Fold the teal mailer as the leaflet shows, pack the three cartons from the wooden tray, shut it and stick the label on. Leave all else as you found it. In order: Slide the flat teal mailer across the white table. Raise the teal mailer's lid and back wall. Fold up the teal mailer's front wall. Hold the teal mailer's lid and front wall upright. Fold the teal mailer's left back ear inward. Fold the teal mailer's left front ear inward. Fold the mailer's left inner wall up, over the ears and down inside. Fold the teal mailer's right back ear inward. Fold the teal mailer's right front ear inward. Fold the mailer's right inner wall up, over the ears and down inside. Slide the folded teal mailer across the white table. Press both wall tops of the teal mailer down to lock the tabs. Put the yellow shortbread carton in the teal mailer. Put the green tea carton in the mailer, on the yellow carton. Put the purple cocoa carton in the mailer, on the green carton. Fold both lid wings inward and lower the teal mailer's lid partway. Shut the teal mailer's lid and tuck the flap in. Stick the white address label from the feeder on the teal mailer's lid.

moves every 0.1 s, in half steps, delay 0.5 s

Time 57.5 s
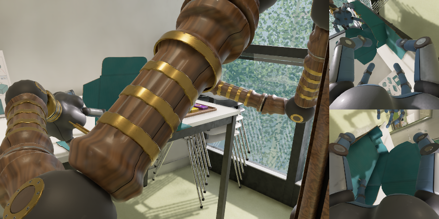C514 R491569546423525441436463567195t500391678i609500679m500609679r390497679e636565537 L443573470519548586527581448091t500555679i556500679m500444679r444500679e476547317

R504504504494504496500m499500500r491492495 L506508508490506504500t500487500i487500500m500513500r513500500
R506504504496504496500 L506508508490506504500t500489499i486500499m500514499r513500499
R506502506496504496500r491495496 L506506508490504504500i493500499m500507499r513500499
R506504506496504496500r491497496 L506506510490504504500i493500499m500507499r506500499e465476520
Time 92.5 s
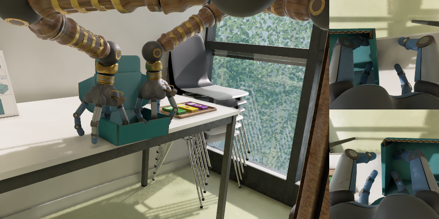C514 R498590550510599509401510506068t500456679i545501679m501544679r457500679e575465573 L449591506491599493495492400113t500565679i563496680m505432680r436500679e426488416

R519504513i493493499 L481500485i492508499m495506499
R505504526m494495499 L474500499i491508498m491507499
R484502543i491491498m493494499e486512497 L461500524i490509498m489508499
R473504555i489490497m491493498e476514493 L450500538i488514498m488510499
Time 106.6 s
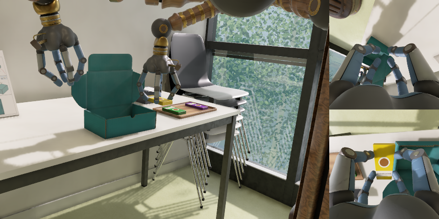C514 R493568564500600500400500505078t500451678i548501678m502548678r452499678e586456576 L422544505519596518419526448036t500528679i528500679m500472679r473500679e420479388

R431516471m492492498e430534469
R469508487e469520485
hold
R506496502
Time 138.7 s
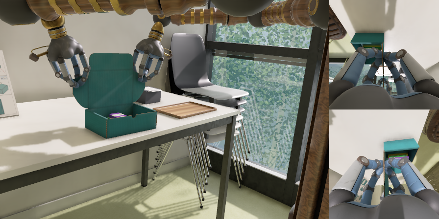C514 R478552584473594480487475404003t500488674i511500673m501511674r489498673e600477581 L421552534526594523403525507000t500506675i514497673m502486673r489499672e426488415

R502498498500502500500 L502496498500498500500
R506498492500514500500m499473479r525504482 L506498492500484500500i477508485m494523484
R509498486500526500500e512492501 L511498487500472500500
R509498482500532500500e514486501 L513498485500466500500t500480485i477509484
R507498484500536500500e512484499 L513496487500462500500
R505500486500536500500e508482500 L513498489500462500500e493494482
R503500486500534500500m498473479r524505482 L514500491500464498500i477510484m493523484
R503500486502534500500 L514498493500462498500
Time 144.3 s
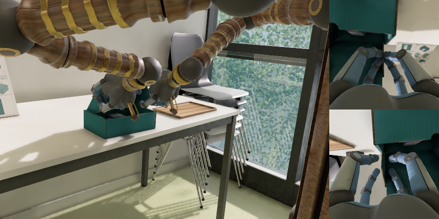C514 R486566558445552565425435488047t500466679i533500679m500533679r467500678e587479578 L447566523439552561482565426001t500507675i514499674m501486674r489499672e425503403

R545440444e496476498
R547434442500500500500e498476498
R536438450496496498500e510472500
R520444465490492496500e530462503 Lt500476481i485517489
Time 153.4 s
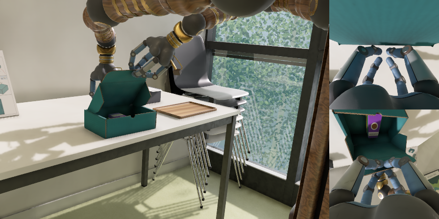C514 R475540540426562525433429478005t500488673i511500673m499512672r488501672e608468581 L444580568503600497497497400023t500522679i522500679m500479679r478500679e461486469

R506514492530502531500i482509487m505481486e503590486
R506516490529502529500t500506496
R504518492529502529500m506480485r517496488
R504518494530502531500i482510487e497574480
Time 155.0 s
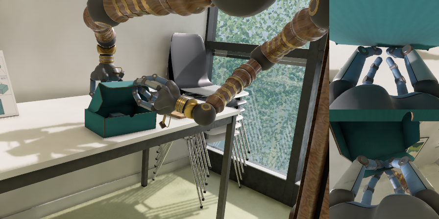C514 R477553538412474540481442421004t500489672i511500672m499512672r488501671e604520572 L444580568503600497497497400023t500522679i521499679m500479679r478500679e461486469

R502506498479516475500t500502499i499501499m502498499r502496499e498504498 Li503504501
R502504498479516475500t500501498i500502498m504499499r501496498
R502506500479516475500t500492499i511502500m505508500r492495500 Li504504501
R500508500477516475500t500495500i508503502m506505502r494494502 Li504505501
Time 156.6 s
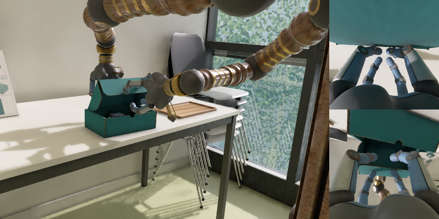C514 R477563539433534565429447454063t500461679i537500678m502543679r451496679e597530567 L444580568503600497497497400023t500522679i521501678m500479679r478500679e462486470

Rr510502498 L514472491492508492500
Rr510502498 L517462487490508492500
Rm500499500 L517460481494506494500
Rr507501499 L519458479i502501501
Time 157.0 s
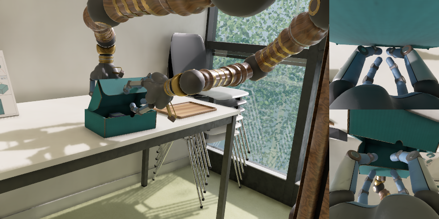C514 R478563539433534566429447454060t500461679i538500678m501541680r452496680e597530567 L444580568503600497497497400023t500522679i522501679m500479679r478500679e462486470

Rr505501499 L517456475i501500501
R498504494494506498500 L515468475
R500510490488514497500 L513484479e492486492
R501516486482516493500r502500499e475530475 L513496481
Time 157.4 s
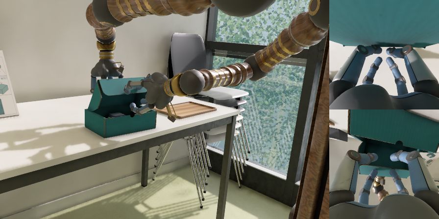C514 R478563539433534566428447454058t500461679i538500678m500539679r460499679e597530567 L446574567507599492493492401023t500522679i524502679m500479679r478500679e463484471

R503518486480516491500r501499499e475538479 L515498479i502502501e494498494
R502514490484512493500e483530485 L511502483
R500500496r498500501 L504498492
Li503502501
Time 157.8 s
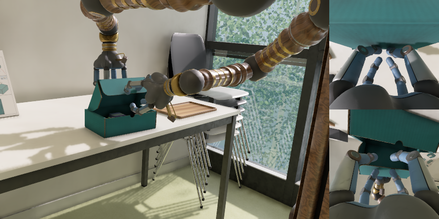C514 R478563539435537567427446458057t500461679i538500678m500538679r463501679e595532564 L450567563507599492492492401023t500522679i522500679m500479679r478500679e456478465

Rr498500501 Lt500502501
L502500496498502500500
R500496500500500500500 L506490492
R498492502m500501500r499500500 L509478486500500500500
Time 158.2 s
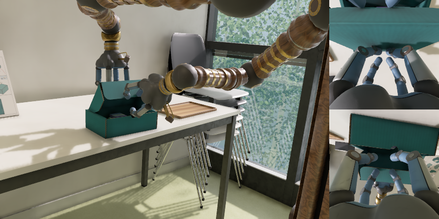C514 R478567537444548568420446472057t500461679i538500678m500538679r464500678e592538561 L452566560508599492492492401022t500521678i521499679m500479679r478500679e454476463

R498488502498498500500r498500500 L513468481t500503501i503503501
R498486500 L513466481
R502492496494502498500 L513478483
R505502488488506499500m499502501 L513498483t500502501i504502502
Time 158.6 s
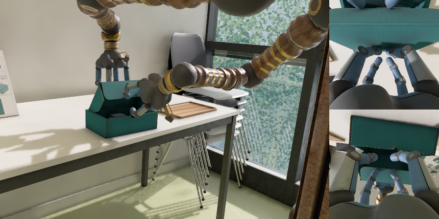C514 R478567537444548568420446472057t500461679i538500678m500538679r463500679e592538561 L452566560508599491491491401022t500521678i521499679m500479679r478500679e454476463

R507512484486506499500r498500501 L511512483
R507514486486506499500m499502501 L509516486
R507514488486504499500 L509518486502500502500
R505516488488504499500m498502501 L509520486504500502500t500502502
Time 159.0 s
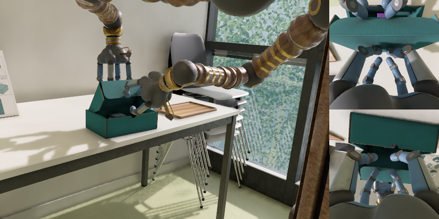C514 R478565537444549567421446472056t500461679i538500678m501537678r463500678e593537561 L455560557507599491492492401024t500522679i521501679m500479679r478500679e450471459

R504518490488502497500m498503502r498501501 L509522488504500504500i503501502e494506494
R504518492488500495500 L508524490504500504500e496506496
R506518492488500495500 L506524494506500504500e494508492
R506518492488500493500 L504528494506500504500i503500501e494510492
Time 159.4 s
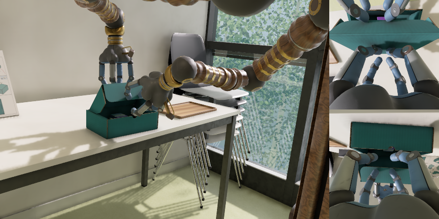C514 R480568534447557563419445482057t500461679i538500678m500537678r462500679e594542558 L457561555507599491492492401023t500522679i522501679m500479679r478500679e448472457

R506516492488500491500 L502528494506500504500i504499501
R506514492490502492500m498504501 L500526496506500506500t500504501
R504510494494500494500r498502501 L500524498506500504500
R500504498 L500516498i503499502
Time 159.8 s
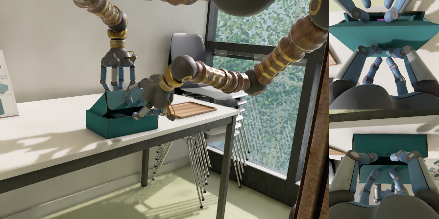C514 R482572532450564559417446488056t500461679i538500678m500537679r462499679e595545556 L458565553505600494492495400022t500521679i522501679m500479679r478500679e446472455

Rm498505501 Lt500504502i503498502
hold
hold
R500496498r498503501 L502512496t500505502
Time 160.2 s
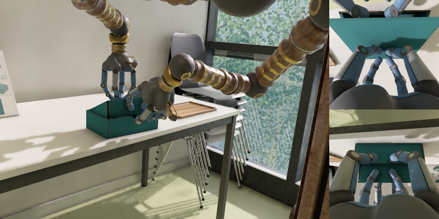C514 R483577530454571553414450492056t500461679i538500678m501537679r462499679e595547555 L459569552501600498492498400022t500521678i522501678m500479679r478500679e445472453

R504498494e498496502 L506516494502498502500t500505503i504498502
R508498490m497505501 L508518492502496502500
R508496490 L509518490
R521480479 L509524490t500506503
R538458466r497502500 L510530492t500507503
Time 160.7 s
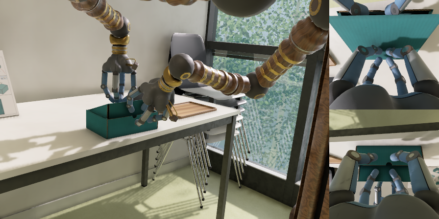C514 R484577529455572553413451492057t500461679i538500678m500537679r462499679e595547555 L459569552501600499492499400023t500521678i522501679m500479679r478500679e445472453

R551444475m501499500r500499499 L506528494
R556440499t500501500r503498499e523484517 L502520496
R551450526506494496500t500507500i494500501m502492500r509498500e538466532 L502510498i502501501
R542464544513482487500t500512500i489500500m501487499r512499500e550448544 L502504498i501501501
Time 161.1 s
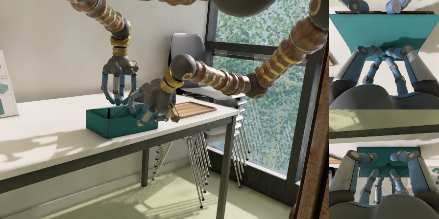C514 R485577527455572553413451492059t500461679i538500678m499540679r462501679e596547555 L460571551500600500494500400022t500520678i522499679m500479679r478500679e444473452

R537472552519476483500t500512500i488500500m501486499r512500500e556436549 L500496498t500503502i501502501m500499501r500500501
R537474552521476483500t500502499i496500498m500495498r504500498e558430549 L500490498t500502501
R538472550521476485500t500508496i488500495m500488495r513500494e562426543 L500484498i500501499
R538472548521476485500t500503500i497500500m500497500r503500500 L500480496t500497499i498500499
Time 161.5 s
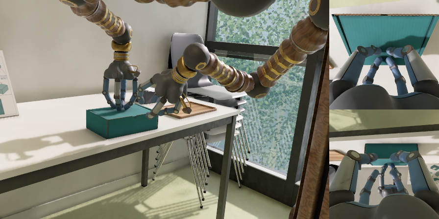C514 R497565525454572553413451491059t500462679i538500679m499540679r462501679e601544559 L461575551500600500494500400025t500523680i523498680m500479679r478500678e444475452

R538474548521476483500 L500480496t500497498m500500499
R537474550521476483500t500498501i502500501m500502501r498500501 L500484498t500495498i497500499m500502499r502500499
R529480559521476483500t500508496i488500494m500488494r512500494 L494486492t500493499i494500500m500506500r506500500e500488498
R521488569519476485500t500499500i501500500m500501500r499500500 L485488485i494500500m500505500e494490490
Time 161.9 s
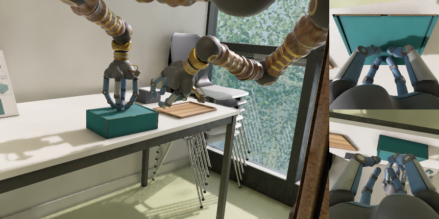C514 R504559537452569555412464469035t500473678i527500678m500528678r474500678e614528569 L461574551501600500494500400028t500526681i524500680m500478679r478500679e444474452

R512498582519478487500t500504498i495500498m500495498r505500498 L479488479t500495500i494500500m500505500r506500500
R502508592521480487500t500506497i492500496m500492496r508500496 L477490477t500497498i494500497m500505497r506500497
R497512598521480487500t500509496i487500494m500487494r513500494e544438502 L477490477t500499500i498500499m500501500r502500499
R495514602521480487500t500505498i492500496m500492496r508500496e536438502 L477490477t500498499i495500498m500504498r505500498
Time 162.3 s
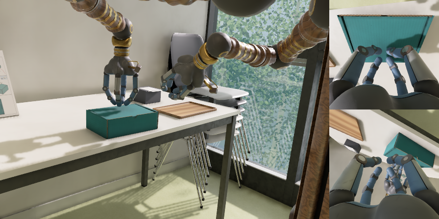C514 R512554549450565557417481448028t500476678i524500678m500524678r477500678e629511576 L461570551500600500494500400023t500521679i521500679m500479679r479500679e443471451

R495514602521480489500t500491505i511500506m500511506r488500506e528444501 L477488477t500492496i488500494m500512494r512500494
R495514600521480489500 L477488477t500486492i480500488m500520488r520500488
R497514600521480489500 L479490477t500502502i503500502m500497502r497500502
R497514602521480489500 L477490477t500502501i502500501m500498501r498500501
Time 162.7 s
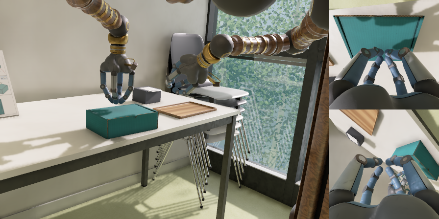C514 R513554569447561559425499433012t500484675i514500673m500515673r487500673e642496577 L456568546500600500494500400010t500515678i514500678m500485678r487500678e440469446

R495514600523482487500i502500501m500501501r498500501 L477488479t500502501i504500502m500497502r496500502
R493512600523482487500 L477488479t500499500m500500501e493492488
R493514600523482487500 L477490477i501500501
R495514600523482487500 L479490477t500499500
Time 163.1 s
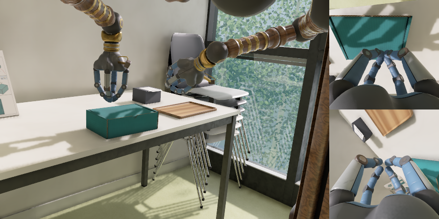C514 R511558592443556560437517424025t500477678i521500677m500522678r479500677e647485577 L451566542500600500494500400004t500512677i510500676m500489677r491500677e437468441

R495514600523484487500e474496507 L479490477e494504494
R495512600523484489500e468504510 L477490477e491498482
R493514600525484489500 L477490477e491498482
R495514600525486487500 L477488477e493496486
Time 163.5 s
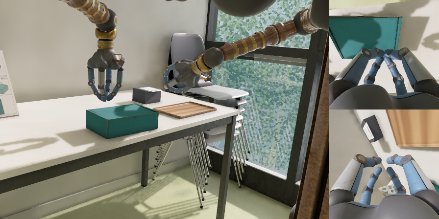C514 R509561615439551561451536421028t500476679i523500679m500524679r476500679e646480578 L446564537500600500494500400009t500514679i513500678m500486679r487500679e434466436

R495512566518490491500 L485492483e496502492
R497502524
hold
hold
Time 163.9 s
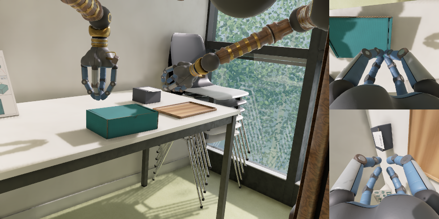C514 R508564638436546562466555424028t500476679i523500679m500524679r476500679e641479579 L441562533500600500494500400008t500514679i514500679m500486679r486500679e432464431

hold
hold
R498500498
R496500496 L498500498
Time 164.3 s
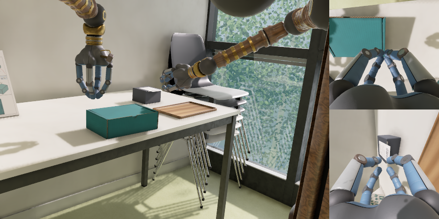C514 R507566650434542562473564428028t500476679i523500679m500524679r476500679e639482580 L439561530501600500494500400008t500514679i514500679m500486679r486500679e431463429

hold
L500498498
hold
hold
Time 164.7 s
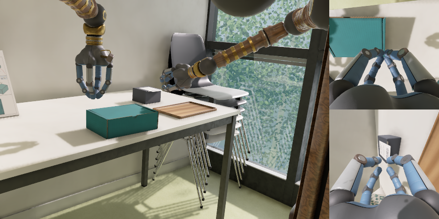C514 R507566650434542562473564428028t500476679i523500679m500524679r476500679e639482580 L439561530500600500494500400008t500514679i514500679m500486679r486500679e431463429

R489526513510500509500t500501500i499500500m500499500r501500500e490566496
R477556525519500517500t500504498i495500497m500494497r505500497e481626489
R475560525517498517500t500502500i498500500m500498500r502500500e481638481
R477540521513500513500t500503499i496500498m500495498r504500498
R481520519508500508500t500506497i491500496m500491496r509500496
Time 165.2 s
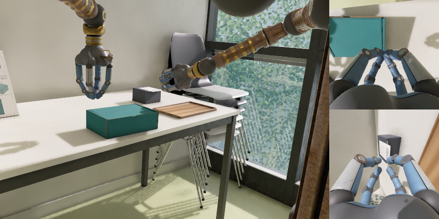C514 R506566650434542562473564428028t500476679i523500679m500524679r476500679e639482580 L439561531500600500494500400008t500514679i514500679m500486679r486500679e431464429

R481506515t500499501i501500501m500502501r499500501
R483500517
R483502515t500496502m500506503
R488500509
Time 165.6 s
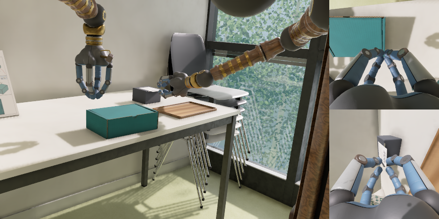C514 R501576655430529565467567434022t500479678i521500678m500521678r479500678e636506576 L439561531500600500494500400008t500514679i514500679m500486679r486500679e431464429

hold
hold
Rt500503500i498500500m500498500r502500500
Rt500505500i496500500m500495500r504500500
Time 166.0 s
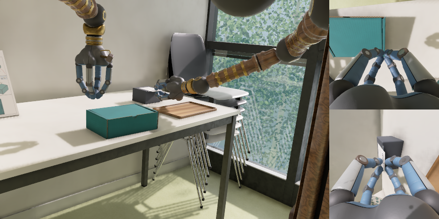C514 R497578659429526566465568436022t500479679i520500678m500521678r480500678e631511576 L439561530500600500494500400008t500514679i514500679m500486679r486500679e431464429

Rt500505500r505500500
Rt500505500i495500500m500495500r505500500
Rt500505500i495500500m500495500r505500500
Rt500505500i495500500m500495500r505500500
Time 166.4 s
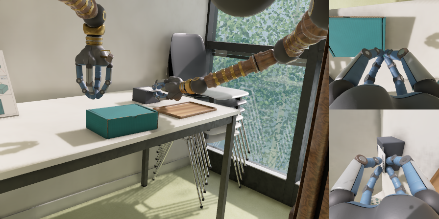C514 R496579660429526566465568436023t500479679i521500679m500521679r479500679e631511576 L439561531500600500494500400008t500514679i514500679m500486679r486500679e431464429

Rt500505500i495500500m500495500r505500500
Rt500500499i495500500m500494500r505500500
Rt500502499i498500499m500498499r502500499
Rt500506497i492500495m500492495r508500495
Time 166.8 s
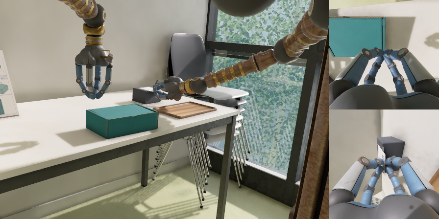C514 R496579660429526566465568436010t500485679i516500679m500516679r484500679e631511576 L439561531500600500494500400008t500514679i514500679m500486679r486500679e431464429

Rt500512494i486500491m500486491r514501491
Rt500513492i482500488m500482488r518500488
Ri483500489r517500489
hold
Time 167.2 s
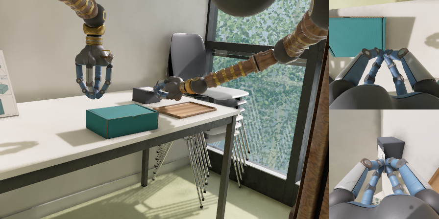C514 R496579660429526566465568436006t500487679i513500680m500512680r487500680e631511576 L439561530500600500494500400008t500514679i514500679m500486679r486500679e431464429

Ri484500490m499484490r516500490
hold
hold
R506488492
